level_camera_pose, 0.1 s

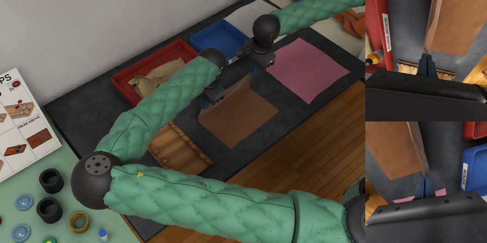R 253 991 946, -5 100 6, -62 -7 78, 2. L 74 991 794, -4 100 6, 62 7 -78, 2. Base. Camera 1091, 0 81 59, 100 0 0
R563748486495600506438493578002 L519748448496600506562507422002 B500500500

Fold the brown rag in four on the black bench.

R567748482491599512438485577000 L522748444491599512562515423000
